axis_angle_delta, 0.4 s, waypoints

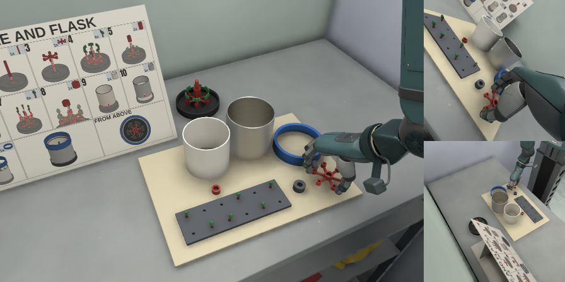R 384 49 42, 1 -3 -100, 99 14 0, 52, tips 16 12 124, 21 79 125, 4 79 125. Base. Camera 131 447 573, 61 -34 -72, -50 -87 -1

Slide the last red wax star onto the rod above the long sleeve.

position: 1.0 -0.2 1.6; rotation: 0.13 0.84 -0.53 1.9; gripper: 3.7; thumb: -0.1 0.4 0.0; index: 0.0 -0.2 0.0; middle: 0.0 -0.1 0.0
base: 0.0 0.0 0.0
